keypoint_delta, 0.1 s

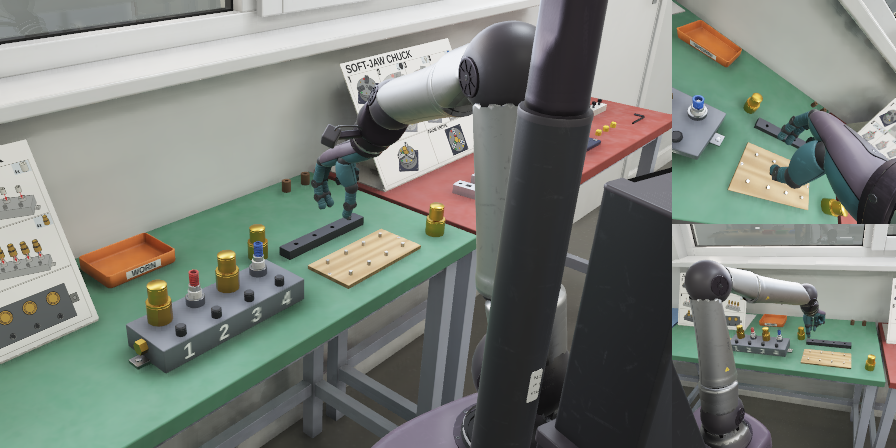R 12 516 1110, 0 100 0, -63 0 77, 40, tips 15 19 125, 24 74 126, 6 75 125, -10 40 66, -21 39 60. Base. Camera 644, 1 44 90, 100 -2 0

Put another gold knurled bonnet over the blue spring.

R553502541500499507499499493t500500500i500500500m500500500l500500500 B500500500
